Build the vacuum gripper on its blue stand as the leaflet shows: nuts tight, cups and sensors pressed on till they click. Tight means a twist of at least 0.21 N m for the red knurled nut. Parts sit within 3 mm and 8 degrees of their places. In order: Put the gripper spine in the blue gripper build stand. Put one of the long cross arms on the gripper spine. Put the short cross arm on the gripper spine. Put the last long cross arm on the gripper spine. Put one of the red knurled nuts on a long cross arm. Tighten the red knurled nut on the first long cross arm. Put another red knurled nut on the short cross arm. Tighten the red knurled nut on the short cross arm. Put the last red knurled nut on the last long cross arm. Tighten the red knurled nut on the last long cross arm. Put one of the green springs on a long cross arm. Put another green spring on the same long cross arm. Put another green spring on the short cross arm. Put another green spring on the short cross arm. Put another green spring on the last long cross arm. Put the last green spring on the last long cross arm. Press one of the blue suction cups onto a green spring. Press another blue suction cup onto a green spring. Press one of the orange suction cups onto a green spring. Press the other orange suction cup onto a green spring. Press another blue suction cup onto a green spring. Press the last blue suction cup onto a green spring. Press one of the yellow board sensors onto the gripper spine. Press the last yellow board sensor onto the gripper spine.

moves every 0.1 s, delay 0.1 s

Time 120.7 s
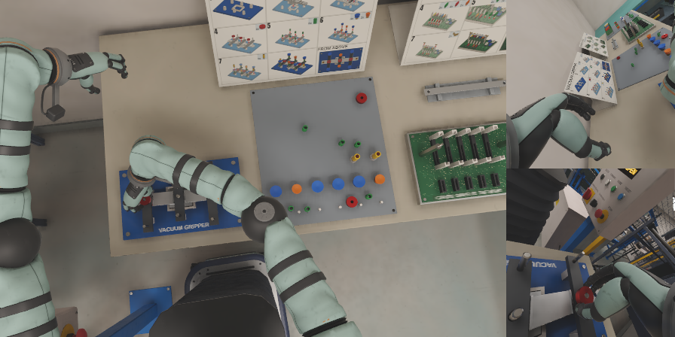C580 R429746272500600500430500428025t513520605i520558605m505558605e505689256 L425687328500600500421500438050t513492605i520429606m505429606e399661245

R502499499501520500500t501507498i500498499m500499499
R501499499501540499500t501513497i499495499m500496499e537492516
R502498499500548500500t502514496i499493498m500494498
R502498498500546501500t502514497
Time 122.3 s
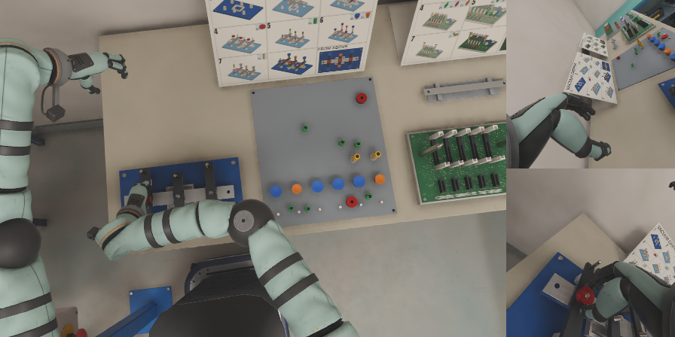C580 R429747272499600500515500599021t506523604i521556605m506557605e499682254 L425687328500600500421500438050t513492605i520429606m505429606e399661245

R501498499501501499500t512509499m499496499
Rt513513497i498495499m500495498
R500498499
R500499499500500500500
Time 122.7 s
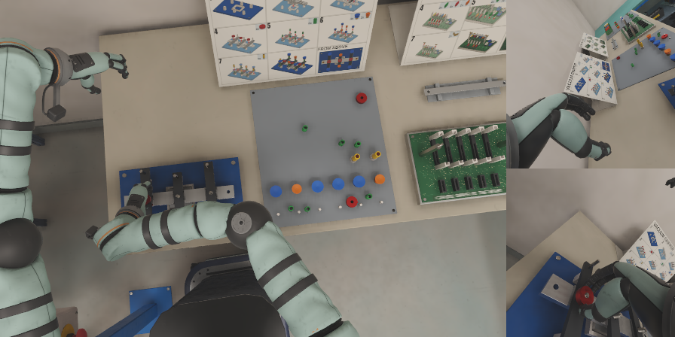C580 R429747272500600501517500599022t508522604i520558606m505557604e497682253 L425687328500600500421500438050t513492605i520429606m505429606e399661245

hold
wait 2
R499498500500500499500t507507499i499496499m500497500
R499498500500499499500t501501500i500499500m500499500
R499498499500497499500t500499500i500501500m500501500
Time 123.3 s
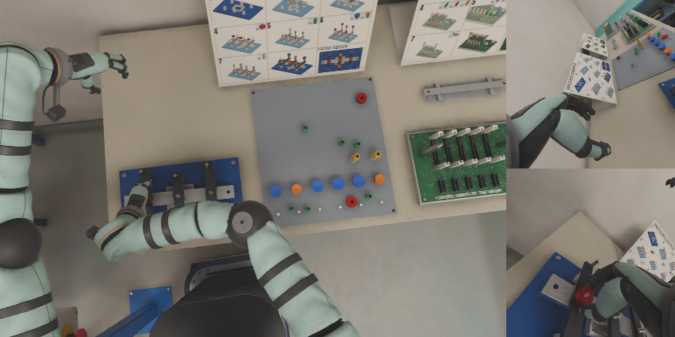C580 R429747272499600501516500599023t507522604i520558606m505557605e498682254 L425687328500600500421500438050t513492605i520429606m505429606e399661245

R499498499500493499500t501499500i500502500m500502500
R500498499500480499500t502498500i500503500m500502500
R501498499500465499500t502498500i500503500m500503500
R502498499500459499500t501498500
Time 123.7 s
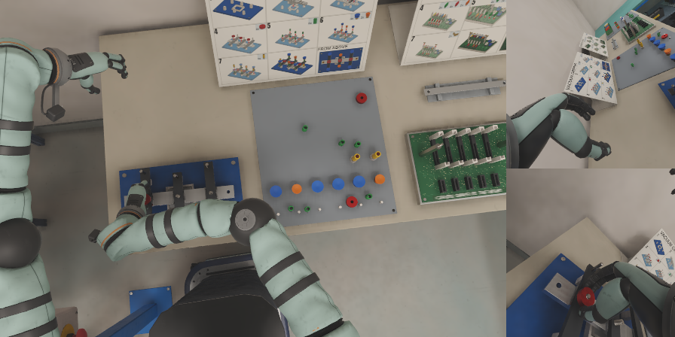C580 R429747272500600501500499600027t507520604i520560606m505559605e501682256 L425687328500600500421500438050t513492605i520429606m505429606e399661245

R503499500499458500500m500500499e532497514
R502499500499457500500t502499500m500499500
R502498500500457500500t504499501m500500501
R501498499500458500500m500501501
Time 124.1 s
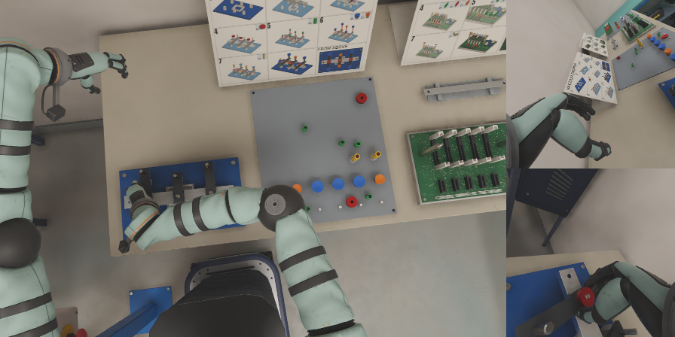C580 R429747272501600501434500575030t509518604i520562606m505560604e517681262 L425687328500600500421500438050t513492605i520429606m505429606e399661245

R501499500499461500500t503500500
R501498501499476500500
R501498500500492501500
hold
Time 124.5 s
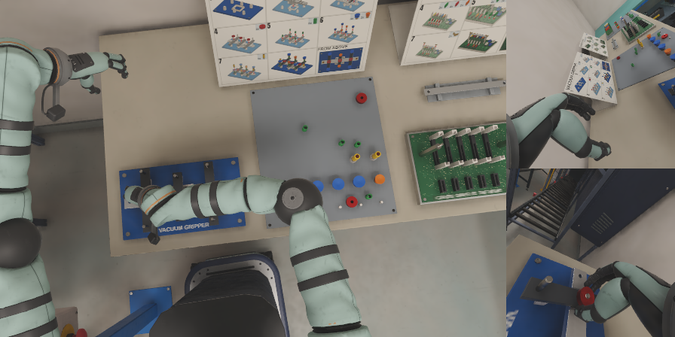C580 R429746272501600501408500538031t512518604i520562606m505561605e521679264 L425687328500600500421500438050t513492605i520429606m505429606e399661245

hold
R501498500499501500500t501502500i500496500m500497500
R501498500499503500500t501505500i500494500m500495500
R501498500500506500500i500494500m500495500
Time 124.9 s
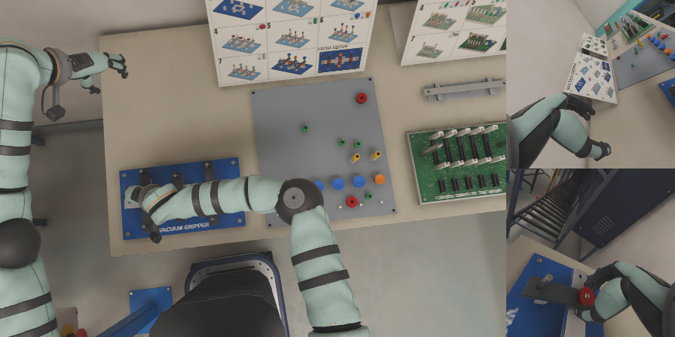C580 R429746272500600500408500539028t512518604i520560606m505559605e521679264 L425687328500600500421500438050t513492605i520429606m505429606e399661245

R501498499500511500500t500501500i500494500m500495500
R501498499500520500500t500506499i500496499m500498499
R501499499500528500500t502518495i499491497m500493497e489503497
R501499498501532500500t504530488i498486494m499488494
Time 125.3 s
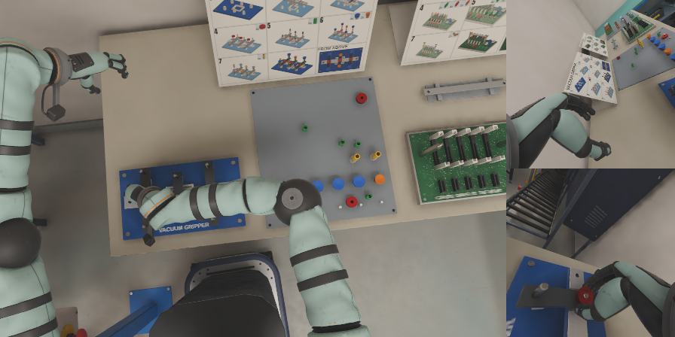C580 R429746272500600499420501560023t511520604i521556606m505555605e518680263 L425687328500600500421500438050t513492605i520429606m505429606e399661245

R501498499501532500500t507532487i497484494m499486494
R501498499500532500500t510532487i497483494m499484493
R501498499500533500500t513531487
R501498499501534499500t515530488i496486495m500485493e473499489
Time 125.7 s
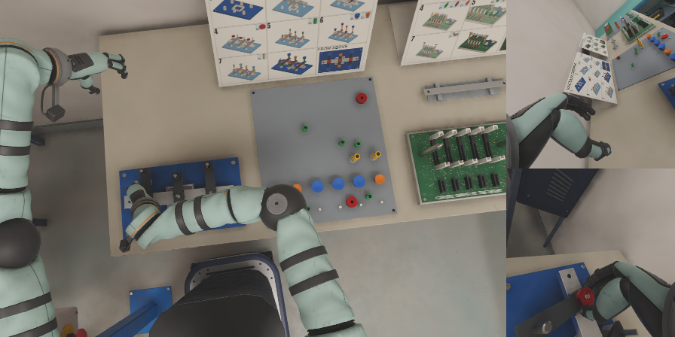C580 R429747272500600499458501591018t504524603i522553605m505555605e510683260 L425687328500600500421500438050t513492605i520429606m505429606e399661245

R501497499501533499500t517526490i495488496m500487495
R501497499501533500500t519522492i495489496m500490496
R500497498500531500500t520519494i496489496m499492497
R498497498500519500500t511514497i498492498m500496499
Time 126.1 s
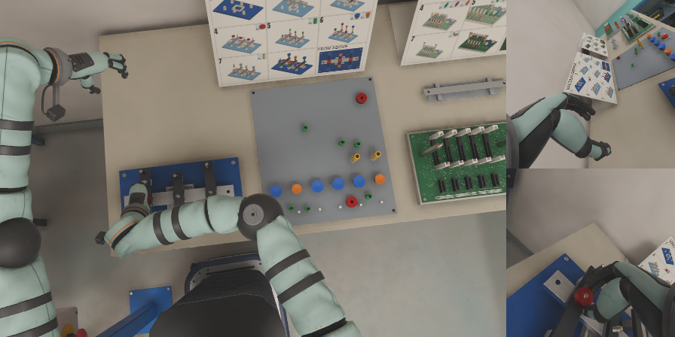C580 R430747273500600500506500600015t503525602i520554605m505552604e499683255 L426687328500600500421500438050t513492605i520429606m505429606e399661245

Rt511511498i499493498m500497499
Rt511510498m500498499
Rt512508499i499494498
R500498499500500500500t512507499i498495498m500498499
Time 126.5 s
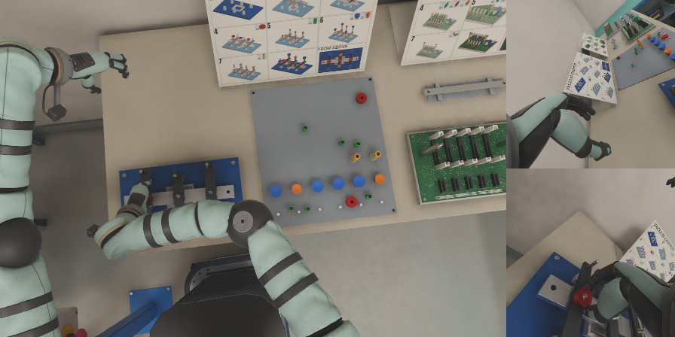C580 R430747273500600500517500599015t501525602i521554605m505552604e498683254 L426687328500600500421500438050t513492605i520429606m505429606e399661245

hold
hold
Ri499495499
R501498499500500500500
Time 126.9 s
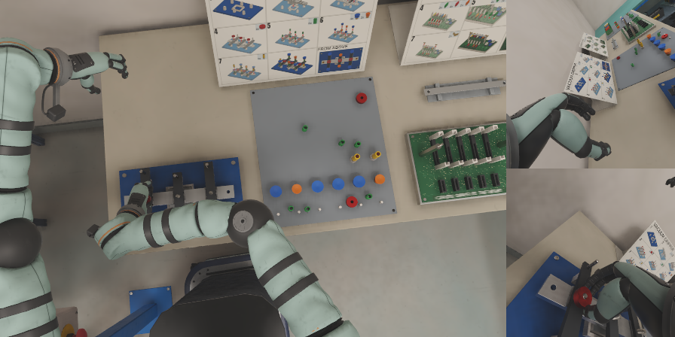C580 R430747273500600500517500599016t501525602i520554605m505552604e498682254 L425687328500600500421500438050t513492605i520429606m505429606e399661245

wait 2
R499499499t511509499i499493498m500497499
hold
R498498498t510507500i499495499m500499500
R496498498499499500500t510501501i499500500m500504501
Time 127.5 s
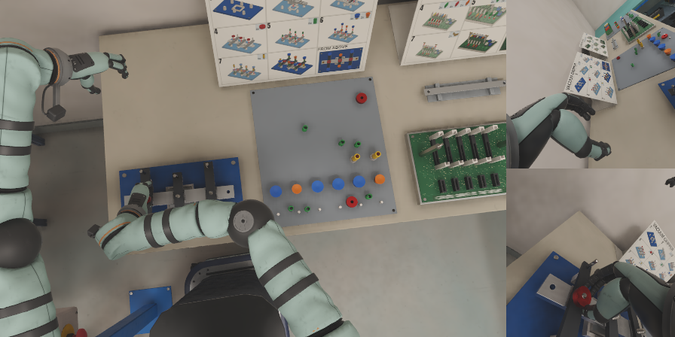C580 R430747273500600501517499599015t503525603i521554605m506551604e498682254 L425687328500600500421500438050t513492605i520429606m505429606e399661245

R496498498499498500500t509495501i500505500m500508501
R497498498499496500500t509494501i500506500m500509501
R499499499500484500500t508495501i499506500
R501499499500466500500t506497501i499503500
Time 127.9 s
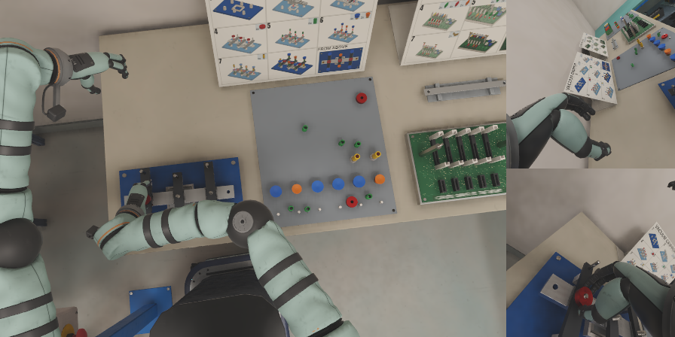C580 R429746272501600500514500599027t509519604i521558605m506559605e498682254 L425687328500600500421500438050t513492605i520429606m505429606e399661245

R502499499499456501500t505498500
R502498499499453501500t501500500e536498516
R502498499500452501500t498501500
R501498499499452500500
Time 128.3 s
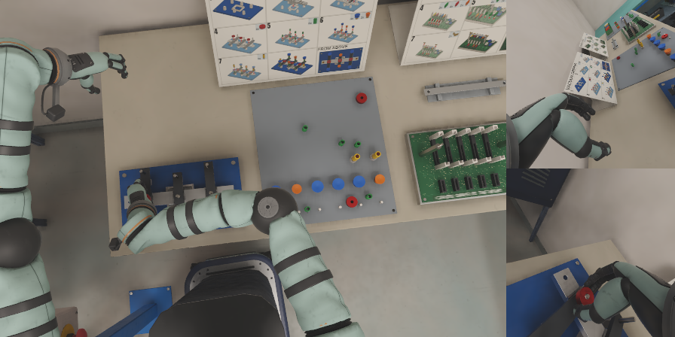C580 R429746272501600500455500589033t515516605i520561605m505562605e511682261 L425687328500600500421500438050t513492605i520429606m505429606e399661245

R501498499499465501500
R500498499500484502500
hold
hold
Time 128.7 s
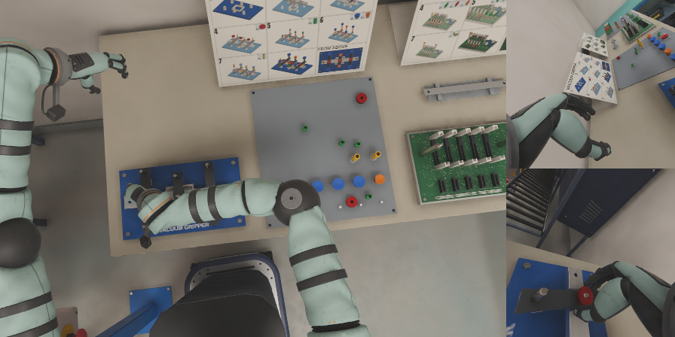C580 R429746272500600500417500556032t513517605i520561605m505562605e520681263 L425687328500600500421500438050t513492605i520429606m505429606e399661245

Rt500501500i500499500m500499500
R501498499500502500500t500506500i500495500m500495500
R501499499500504500500
R501499499500506500500t500506500i500494500m500495500
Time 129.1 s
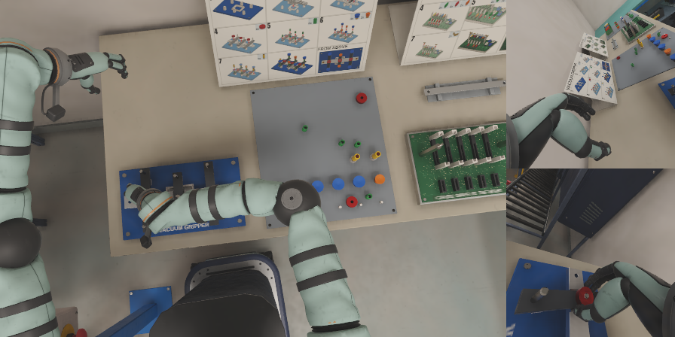C580 R429746272500600500418500558027t513520605i520559606m505559605e520682263 L425687328500600500421500438050t513492605i520429606m505429606e399661245

R501498499500509500500t500501500i500497500
R500499499500515500500t501513496i499494498m500495498e491499498
R500499499500520500500t503525491i498488496m499490495
R501498499500522500500t505532487i498486495m499487494
